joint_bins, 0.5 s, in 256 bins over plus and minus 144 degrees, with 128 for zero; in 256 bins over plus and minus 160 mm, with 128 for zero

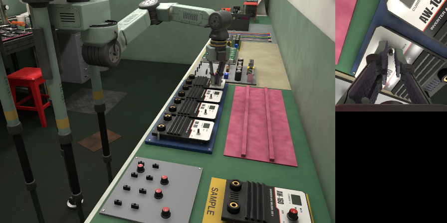R joints -82 106 85 112 73 88 -148, 637 186 854, 0 0 -100, -88 -47 0, 10. Torso joints 579. Base. Camera 735 -927 1264, -24 86 -45, 96 26 0

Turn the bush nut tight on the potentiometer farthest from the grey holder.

129 123 125 127 132 133 181 16 129 128 128 128
